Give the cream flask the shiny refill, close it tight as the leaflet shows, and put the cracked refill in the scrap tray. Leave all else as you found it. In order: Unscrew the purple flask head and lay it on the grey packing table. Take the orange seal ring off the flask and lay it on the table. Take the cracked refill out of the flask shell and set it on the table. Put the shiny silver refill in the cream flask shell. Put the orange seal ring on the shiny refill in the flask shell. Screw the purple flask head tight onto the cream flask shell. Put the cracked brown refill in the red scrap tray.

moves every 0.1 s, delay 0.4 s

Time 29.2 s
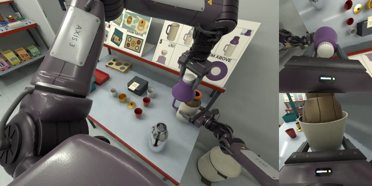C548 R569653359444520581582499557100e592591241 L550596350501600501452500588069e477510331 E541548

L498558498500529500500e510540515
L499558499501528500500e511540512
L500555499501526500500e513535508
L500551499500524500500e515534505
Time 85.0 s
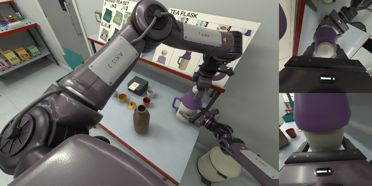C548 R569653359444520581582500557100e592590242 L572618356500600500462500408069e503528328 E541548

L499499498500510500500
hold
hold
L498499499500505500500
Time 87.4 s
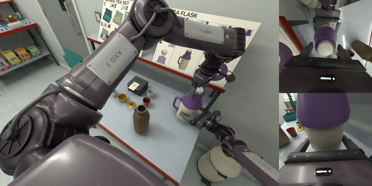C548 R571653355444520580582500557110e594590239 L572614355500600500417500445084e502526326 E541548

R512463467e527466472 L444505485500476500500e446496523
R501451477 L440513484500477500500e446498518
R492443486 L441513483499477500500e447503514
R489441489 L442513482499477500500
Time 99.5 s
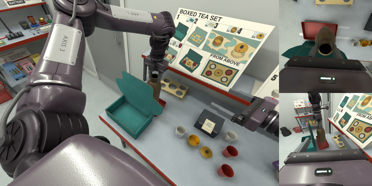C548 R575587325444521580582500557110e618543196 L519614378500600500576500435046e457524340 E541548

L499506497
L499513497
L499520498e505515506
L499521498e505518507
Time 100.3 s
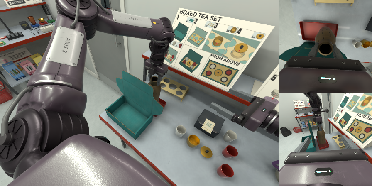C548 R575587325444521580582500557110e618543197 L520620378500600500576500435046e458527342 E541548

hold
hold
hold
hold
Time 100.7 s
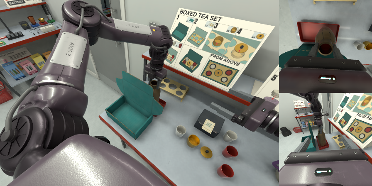C548 R575587325444521580582500557110e618543197 L520626378500600500576500435046e458531343 E541548

hold
hold
L499502498500500500538
hold
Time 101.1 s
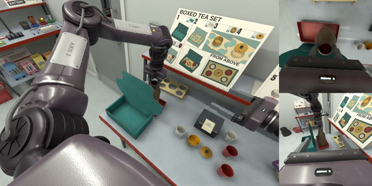C548 R575587325444521580582500557110e619543197 L520626378500600500576500435046e458531344 E541548

hold
hold
hold
hold
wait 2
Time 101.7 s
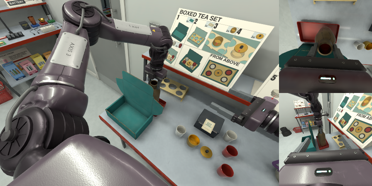C548 R575587325444521580582500557110e619543197 L520627378500600500576500435057e458531344 E541548

L499495499
L500490499
L500479499
L499465498
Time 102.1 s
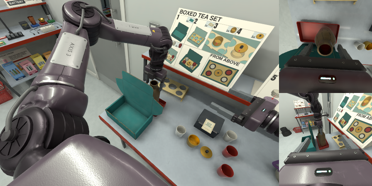C548 R575587325444521580582500557110e618543197 L520627378500600500576500435084e458532343 E541548

L499454498
L499448498
L500454498e508478491
L500467498e510479491
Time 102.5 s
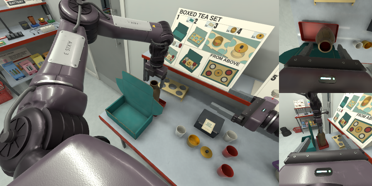C548 R575587325444521580582500557110e618543197 L520620378500600500576500435084e457530343 E541548

L499481499e509486493
L499492499e507494497
hold
hold
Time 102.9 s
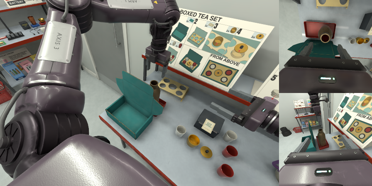C548 R575587325444521580582500557110e619543197 L520600378500600501576500435084e456521340 E541548

hold
hold
hold
hold
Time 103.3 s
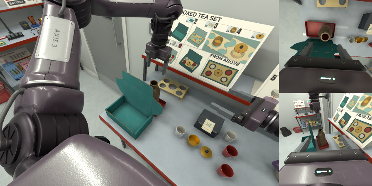C548 R575587325444521580582500557110e618543197 L520597378500600500576500435084e457517337 E541548

hold
hold
hold
hold
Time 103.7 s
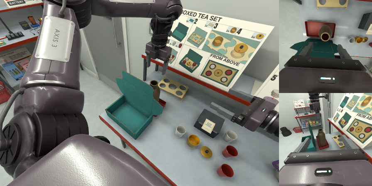C548 R575587325444521580582500557110e618543197 L520597378500600500576500435084e457517337 E541548

hold
hold
hold
hold
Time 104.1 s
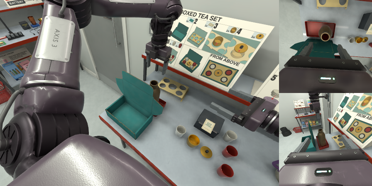C548 R575587325444521580582500557110e618543197 L520597378500600500576500435084e457517337 E541548

done
